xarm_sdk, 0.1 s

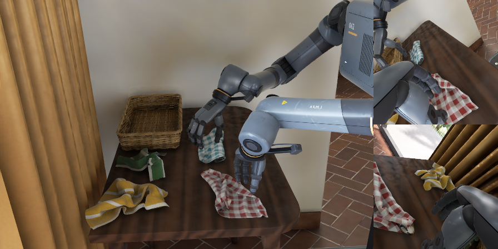R 567 -32 108, 3 -1 -100, 88 48 2, 50, tips 17 14 124, 27 80 125, 6 80 125, -16 80 121. L 474 219 103, 4 0 -100, 2 100 0, 31, tips 17 -24 123, 26 -70 125, 6 -71 124, -15 -71 121. Base. Camera 646 1064 648, -1 -92 -40, -100 3 -4
right.set_servo_cartesian([567.4, -32.0, 108.3, 178.9, 1.0, 118.7])
right.set_gripper_position(439)
right.move_thumb(16.7, 13.8, 123.6)
right.move_index(26.5, 79.8, 124.9)
right.move_middle(5.6, 80.1, 124.5)
right.move_ring(-15.6, 80.3, 121.0)
left.set_servo_cartesian([473.7, 218.9, 103.2, -179.8, 2.5, 179.1])
left.set_gripper_position(271)
left.move_thumb(16.8, -23.5, 123.3)
left.move_index(25.7, -70.5, 124.7)
left.move_middle(5.6, -70.8, 124.3)
left.move_ring(-14.7, -70.9, 121.1)
base.move(0.0, 0.0, 0.0)

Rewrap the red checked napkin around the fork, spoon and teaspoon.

right.set_servo_cartesian([571.1, -33.5, 107.2, 179.7, 0.4, 114.7])
right.set_gripper_position(441)
right.move_thumb(16.8, 13.6, 123.6)
right.move_index(26.3, 79.9, 124.8)
right.move_ring(-15.7, 80.5, 121.1)
left.set_servo_cartesian([461.9, 224.8, 103.0, -180.3, 0.4, 178.4])
left.move_thumb(16.9, -23.3, 123.3)
left.move_index(25.3, -70.6, 124.7)
left.move_middle(5.6, -70.9, 124.3)
left.move_ring(-14.4, -71.0, 121.1)
